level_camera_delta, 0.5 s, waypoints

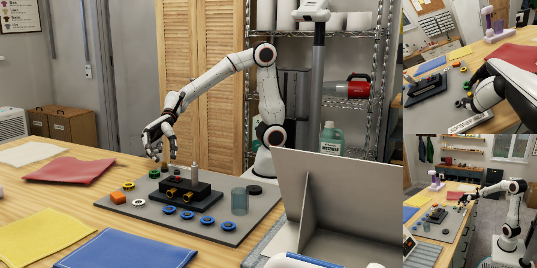R -148 508 1422, 32 64 -70, -91 0 -41, 23, tips 21 35 177, 22 98 178, 9 62 105, -14 57 93, -30 55 85. Base. Camera 578, -1 29 96, 100 2 0

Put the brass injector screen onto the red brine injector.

R494521498500501500499t500500500i500499500m500500500r500500500l500501499 B500499500
